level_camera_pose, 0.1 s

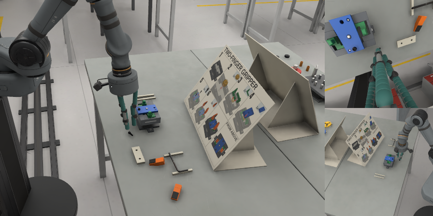R -82 727 935, 12 99 -9, 71 -15 -69, 22. Base. Camera 777, 3 57 82, 100 -6 0
R479682484512599491571485431022 B500500500

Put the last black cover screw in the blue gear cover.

R479682484510599492593488464022
